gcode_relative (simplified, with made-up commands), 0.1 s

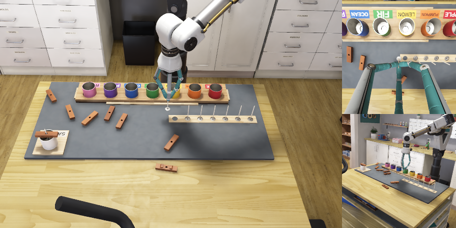R 123 -614 987, 0 0 -100, 97 -24 0, 0, tips 0 -7 200, 5 3 200, -6 3 200. Base. Camera 334 -1473 1818, -15 67 -72, 97 26 3

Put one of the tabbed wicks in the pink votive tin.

G91 G1 X-24.6 Y2.0 Z2.9 A0.0 B0.0 C0.0 S0.0
